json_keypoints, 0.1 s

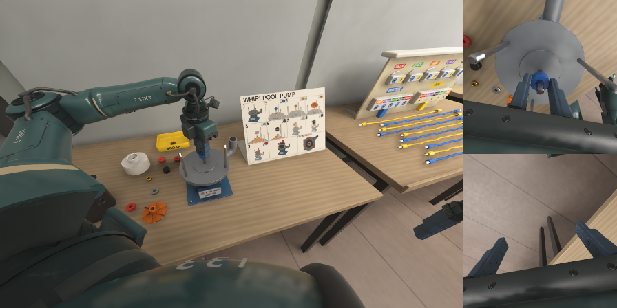R 382 -279 205, 0 0 -100, 0 100 0, 110. L 396 306 181, 0 0 -100, -26 -96 0, 28. Base. Head 29 41. Camera 102 40 508, 66 36 -66, 48 -88 0
{"right": {"points": [382.1, -279.3, 325.2, 382.1, -344.2, 205.1, 382.1, -214.2, 205.2]}, "left": {"points": [395.2, 305.7, 300.6, 389.2, 282.3, 180.6, 401.8, 328.7, 180.6]}, "base": [0.0, 0.0, 0.000], "head": [0.498, 0.720]}

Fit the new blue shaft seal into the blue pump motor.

{"right": {"points": [382.7, -278.9, 325.5, 382.7, -343.9, 205.5, 382.7, -213.9, 205.5]}, "left": {"points": [395.5, 306.5, 274.6, 390.5, 289.2, 154.7, 399.8, 323.6, 154.6]}, "base": [-0.1, 0.0, 0.000]}
